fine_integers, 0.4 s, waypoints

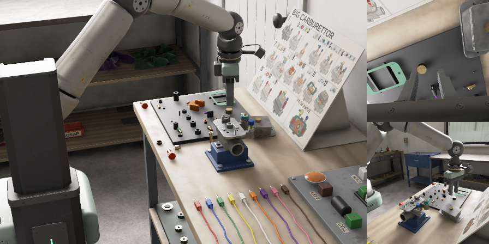R 274 -558 914, 0 1 -100, -96 27 1, 34. Camera -1285 -23 1649, 87 -22 -44, -26 -96 -3
27360,-55760,91430,18938,-25065,-109,3437

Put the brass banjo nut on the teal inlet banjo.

28614,-56002,89505,19129,-24942,1,3437
